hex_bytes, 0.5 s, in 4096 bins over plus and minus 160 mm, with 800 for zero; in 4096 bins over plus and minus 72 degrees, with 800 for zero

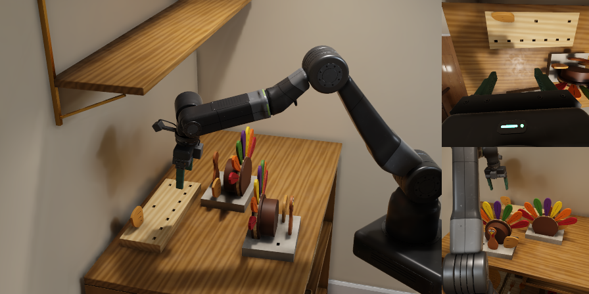R -117 821 1499, -11 98 15, 23 -13 97, 82. Base. Camera 1046, -1 44 90, 100 2 0

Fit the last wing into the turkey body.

CF368EAD47338EF812403800800800
